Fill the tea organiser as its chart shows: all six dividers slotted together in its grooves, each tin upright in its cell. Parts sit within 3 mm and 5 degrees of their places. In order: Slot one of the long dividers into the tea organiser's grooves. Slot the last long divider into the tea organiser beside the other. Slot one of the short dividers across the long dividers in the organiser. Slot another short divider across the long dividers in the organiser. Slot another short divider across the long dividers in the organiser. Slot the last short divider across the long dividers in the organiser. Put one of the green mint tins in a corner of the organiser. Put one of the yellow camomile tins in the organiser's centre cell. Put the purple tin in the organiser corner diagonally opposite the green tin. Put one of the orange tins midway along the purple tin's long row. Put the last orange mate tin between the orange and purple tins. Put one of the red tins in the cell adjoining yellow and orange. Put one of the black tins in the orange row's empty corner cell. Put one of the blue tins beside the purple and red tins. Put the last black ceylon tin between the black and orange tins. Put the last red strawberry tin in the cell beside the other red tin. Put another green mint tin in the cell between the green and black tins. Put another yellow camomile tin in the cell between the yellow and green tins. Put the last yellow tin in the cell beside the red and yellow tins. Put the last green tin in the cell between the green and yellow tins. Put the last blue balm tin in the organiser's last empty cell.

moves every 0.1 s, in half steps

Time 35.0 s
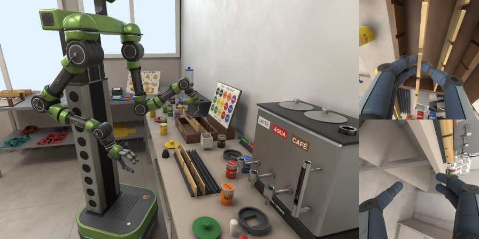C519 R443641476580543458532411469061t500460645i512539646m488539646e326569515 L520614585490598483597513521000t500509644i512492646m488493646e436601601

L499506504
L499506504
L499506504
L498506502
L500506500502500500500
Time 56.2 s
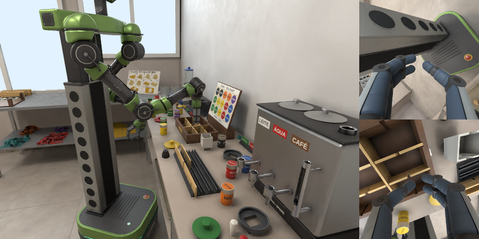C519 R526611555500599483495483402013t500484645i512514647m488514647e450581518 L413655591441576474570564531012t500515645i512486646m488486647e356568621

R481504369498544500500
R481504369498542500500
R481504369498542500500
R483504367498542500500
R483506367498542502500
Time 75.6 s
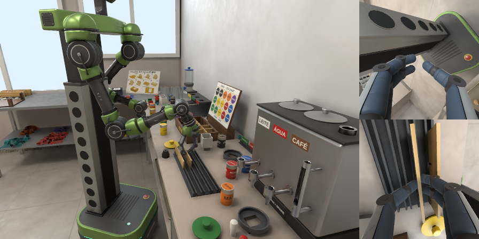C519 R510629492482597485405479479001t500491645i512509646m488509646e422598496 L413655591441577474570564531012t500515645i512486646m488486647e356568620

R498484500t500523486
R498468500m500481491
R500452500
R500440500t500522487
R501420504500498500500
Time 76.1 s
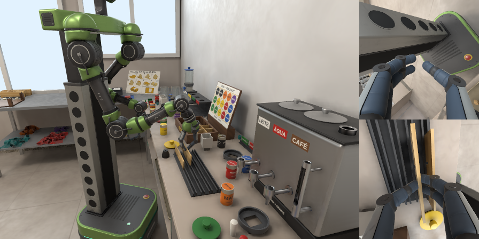C519 R510622492482597485405479479000t500492644i512509646m488509646e424597496 L413655591441577474570564531012t500515645i512486646m488486647e356568620

R504404512500494500500
R513404536500486500500
R525414565500478500500
R537442592500468500500
R544468609500462498500
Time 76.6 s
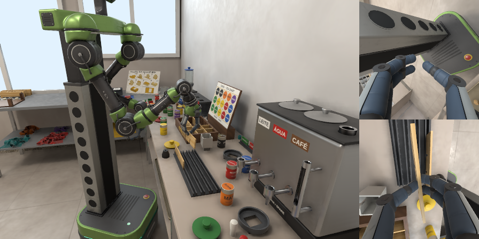C519 R514604501484597482408479468000t500492644i512509646m488509646e435593500 L413655591441577474570564531012t500515645i512486646m488486647e356568620

R543488619500458498500
R542496623500456498500
R536498624502456498500
R534498624502456498500
R530498623501454496500
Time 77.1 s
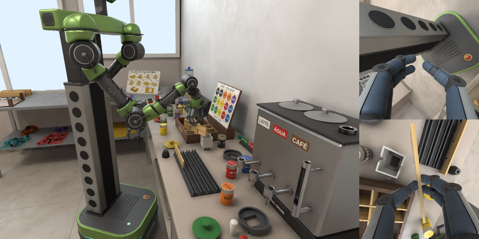C519 R524602527492597478423480440000t500492644i512509646m488509646e443588509 L413655591441576474570564531012t500515645i512486646m488486647e356568620

R524498622502454498500
R517498621502454498500
R513498619502454498500
R509498618501454496500
R505498619501454496500
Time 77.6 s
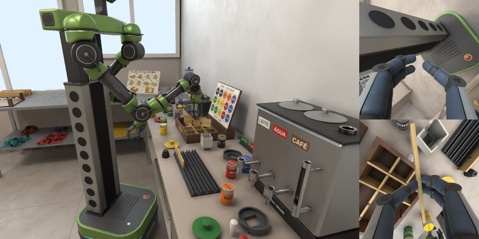C519 R528602554501597477448481417000t500492644i512509646m488509646e448582520 L413655592441576474570564531012t500515645i512486646m488486647e356568620

R501498617502454498500
R496498616502454498500
R492498612504454497500
R488496611504454497500
R481496610504454497500
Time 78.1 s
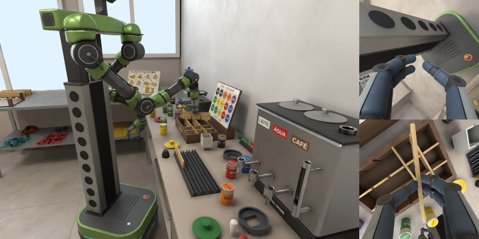C519 R528602580511597480479482404000t500492644i512509646m488509646e450576531 L413655592441576474570564531012t500515645i512486646m488486647e356568620

R477498610502454498500
R473498609502456498500
R471502605502456500500t500521488i500480490m500480490
R471520593502460500500
R474540574504468499500
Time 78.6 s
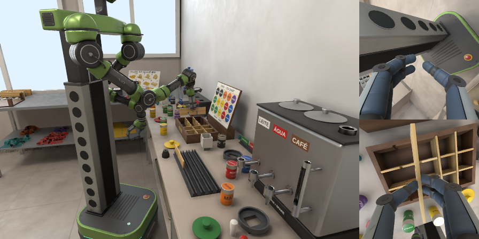C519 R523603603517597485512483402000t500492644i512509646m488509646e451569542 L413655592441576474570564531012t500515645i512486646m488486647e356568620

R484552547502478500500
R491548523
R497532507
hold
hold
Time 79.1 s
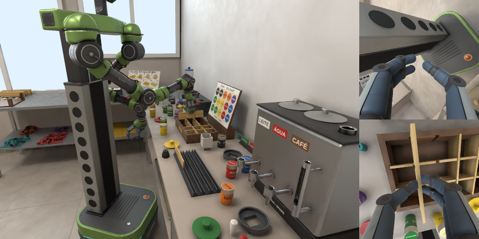C519 R521612610519597487521483404000t500492644i512509646m488509646e450568544 L413655592441576474570564531012t500515645i512486646m488486647e356568621

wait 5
R497498496
hold
hold
hold
hold
R500500500502500500500
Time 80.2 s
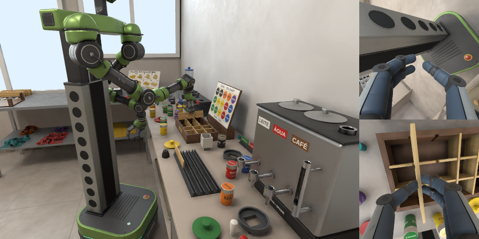C519 R521612609519597487521484404000t500492644i512509646m488509646e450568544 L413655592441576474570564531012t500515645i512486646m488486647e356568620

R502502500504502501500
R502504500506502501500
R502506498
R502506498504500501500
R500508498
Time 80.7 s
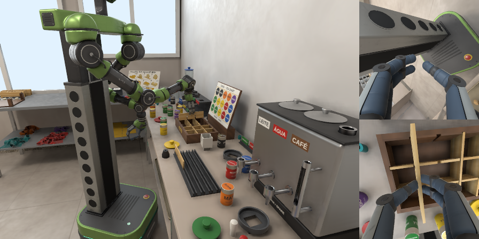C519 R522613610518598491521487403000t500492644i512509646m488509646e450569543 L413655592441576474570564531012t500515645i512486646m488486647e356568620

R500506500
R498506500500500500500
R498504498
R495504497
R493506497
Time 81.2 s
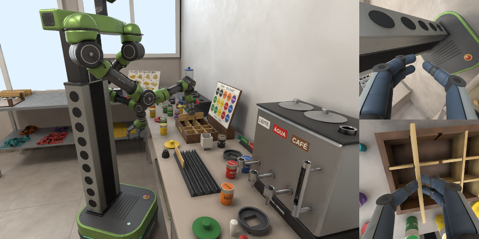C519 R522615610517598491521487403000t500492644i512509646m488509646e450569543 L413655592441576474570564531012t500515645i512486646m488486647e356568620

R496506499500500502500t500521489i500479489
R498506498
R498506498499500504500
R500506498
R500508500499500504500
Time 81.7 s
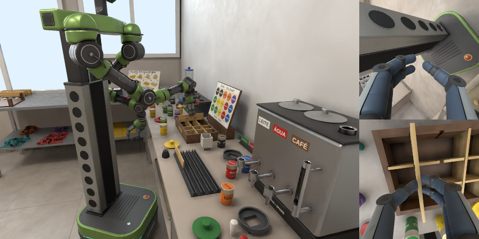C519 R522617610515598490521487403000t500492644i512509646m488509646e451568543 L413655592441576474570564531012t500515645i512486646m488486647e356568620

R500510500
R500512500499500504500
R500512498
R500512498
R500512498
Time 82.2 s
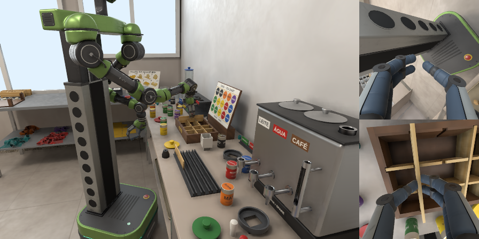C519 R522620610513599489521487403000t500492644i512509646m488509646e452566544 L413655592441576474570564531012t500515645i512486646m488486647e356568621

R498512500
R498512500
R498510500
R498512498
R498512498
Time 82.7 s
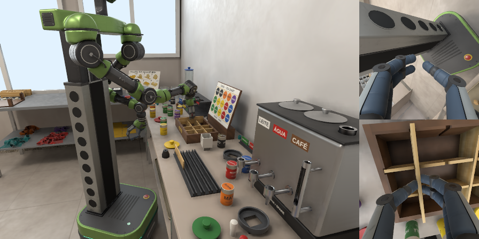C519 R522623610513599489521487403000t500492644i512509646m488509646e452566544 L413655592441576474570564531012t500515645i512486646m488486647e356568620

R498514498
R500512498
R500512498
R498512498
R498512498
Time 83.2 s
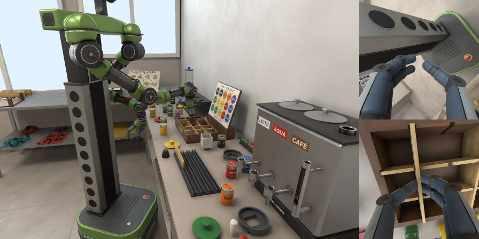C519 R522626610513599489521487403000t500492644i512509646m488509646e452566544 L413655592441576474570564531012t500515645i512486646m488486647e356568620

R498512500
R498512500
R498510500
R498508498
hold
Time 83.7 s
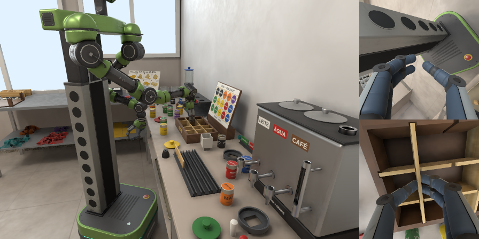C519 R522628610513599489521487403000t500492644i512509646m488509646e452566544 L413655592441577474570564531012t500515645i512486646m488486647e356568620

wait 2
R498506498t500511495i500489495m500490495
R498508498t500499500i500499500m500499500
R498506498t500498500i500501500m500501500
R498504498t500497500i500502500m500502500
R498498498t500497500i500503500m500503500
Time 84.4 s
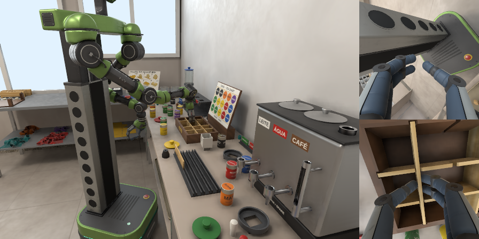C519 R522629610513599489521487403005t500489645i512511646m488511646e452566544 L413655592441576473570564531012t500515645i512486646m488486647e356568620

R498494498
R498490498
R500488498t500498500i500501500m500501500
R500480498i500501500m500501500
R500466498i500501500
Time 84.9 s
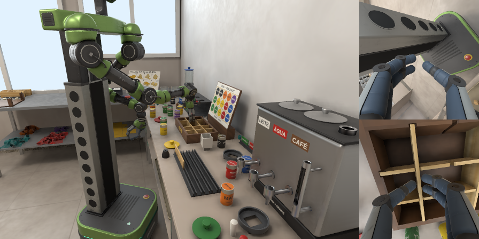C519 R522626610513599489521487403011t500486645i512513646m488513646e452566544 L413655592441576474570564531012t500515645i512486646m488486647e356568621

R498438498t500499500i500501500m500501500
R499410496
R501388490500504500500
R503380477500510500500
R508388454500518502500
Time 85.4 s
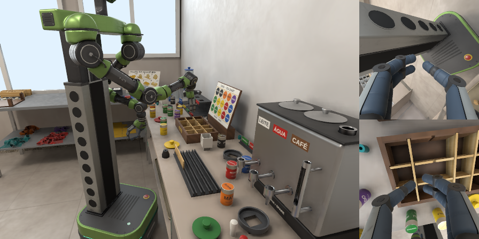C519 R523605608513599489518487402012t500485645i512514646m488514646e453566543 L413655592441576474570564531012t500515645i512486646m488486647e356568620

R512406430500528502500
R515438409499536504500
R517468394499542504500
R516488387499544504500
R512496385500546502500
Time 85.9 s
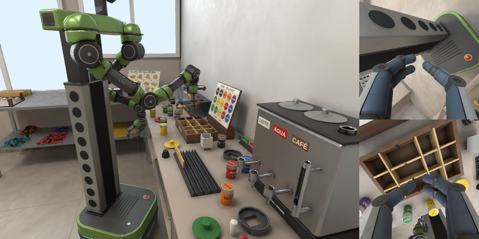C519 R526595587507599487490487401012t500485645i512514646m488514646e454570535 L413655592441576474570564531012t500515645i512486646m488486647e356568620

R506500384500546502500
R501500383501546504500
R497500381501546504500
R493498380500546502500
R487498379500546502500
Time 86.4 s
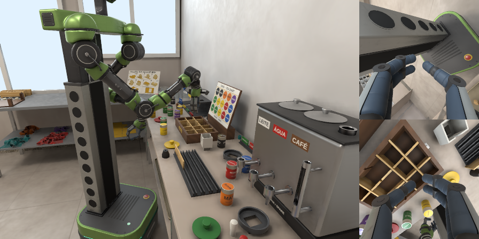C519 R526595562500599487457488410012t500485645i512514646m488514646e451579523 L413655591441576473570564531012t500515645i512486646m488486647e356568620

R480498378500546502500
R476500376501546504500
R470500375501546504500
R466500374501544504500
R462498374500544502500
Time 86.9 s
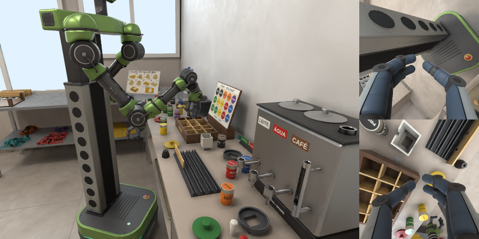C519 R521595534494599489430488430012t500485645i512514646m488514646e445587511 L413655591441576474570564531012t500515645i512486646m488486647e356568620

R458498377500544502500
R454498377502542502500
R450500380502542502500
R447502380502540502500
R443508383500540502500
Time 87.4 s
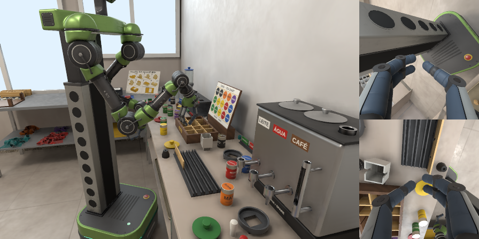C519 R510595508490599494411488456012t500485645i512514646m488514646e436593500 L413655591441576474570564531012t500515645i512486646m488486647e356568620

R444522389500538502500
R452550404500534502500
R461578423500526502500
R472596447500518500500
R481600468500510500500
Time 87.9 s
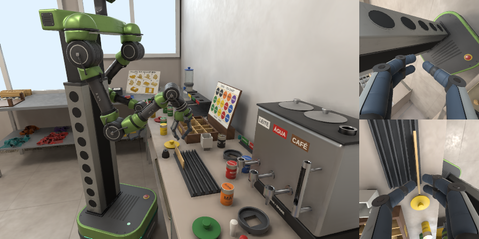C519 R502609490488599497404488475012t500485645i512514646m488514646e421598494 L413655591441577474570564531012t500515645i512486646m488486647e356568620

R490586485
R495564495
R498536498
hold
R500504500
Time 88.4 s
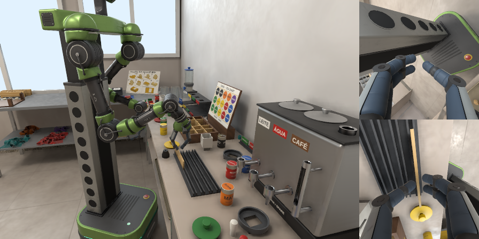C519 R501620489488599497404488476012t500485645i512514646m488514646e414600494 L413655591441577474570564531012t500515645i512486646m488486647e356568620

R500500500500502500500
hold
hold
R500512502
R500526502498500498500
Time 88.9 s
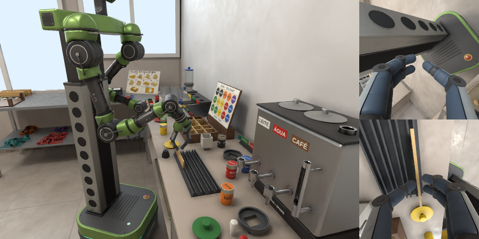C519 R501621489488599498403488477012t500485645i512514646m488514646e413600494 L413655591441577474570564531012t500515645i512486646m488486647e356568620

R498536502
R498536500
R500528500
R500522500
R500514500
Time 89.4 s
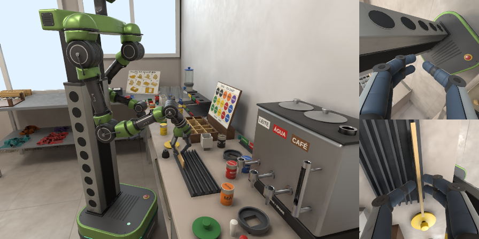C519 R501628489488599497403488477012t500485645i512514646m488514646e410601495 L413655591441577474570564531012t500515645i512486646m488486647e356568620

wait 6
R500500502
hold
hold
hold
Rt500503500i500496500m500496500
Ri500495500
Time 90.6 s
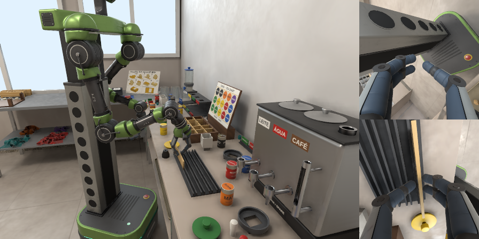C519 R501629489488599497403488477011t500486645i512513646m488514646e410601495 L413655591441577474570564531012t500515645i512486646m488486647e356568620

Rt500503501m500496500
Rt500503501i500495500m500495500
Rt500504500i500495500
Rt500500499i500499500m500495500
Rt500510496i500493497m500494497
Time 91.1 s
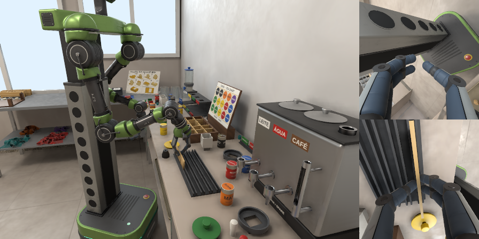C519 R501628489488599497403488477003t500488646i512509647m488509647e410601495 L413655591441577474570564531012t500515645i512486646m488486647e356568620

Rt500519490i500486493m500487493
R500498500t500526485i500481490m500482490
R500484500t500524486i500481490
R500468500i500480490m500481490
R498452500
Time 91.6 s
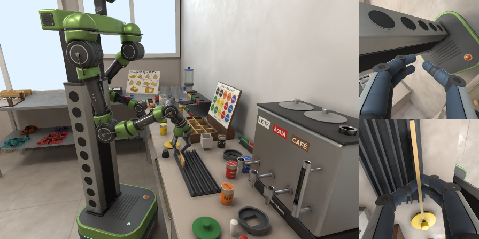C519 R501626489488599497403488477000t500491644i512508646m488508646e411601495 L413655591441577474570564531012t500515645i512486646m488486647e356568620

R498440500t500523487
R500422502500498500500
R505406509500496500500
R519404534500486500500
R533414558500478500500
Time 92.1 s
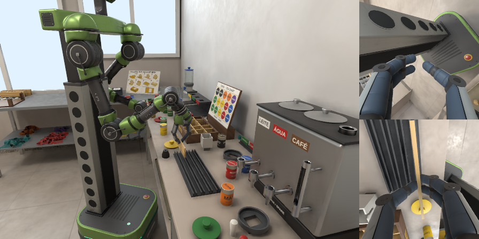C519 R502610491489599496404489475000t500491644i512508646m488508646e419599495 L413655591441577474570564531012t500515645i512486646m488486647e356568620

R548442584500468500500
R557468601500460500500
R558488611498456500500
R557496613500456500500
R551498614500456498500
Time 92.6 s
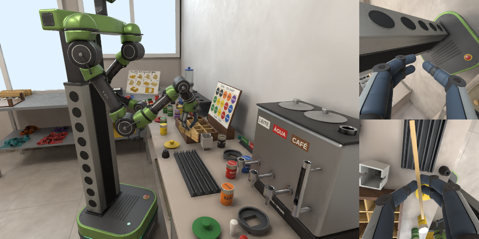C519 R514602512490599492415488449000t500491644i512508646m488508646e434593500 L413655591441577474570564531012t500515645i512486646m488486647e356568620

R546498613500454498500
R540498609500454498500
R538498608500454498500
R531498607502456498500
R527498607502456498500
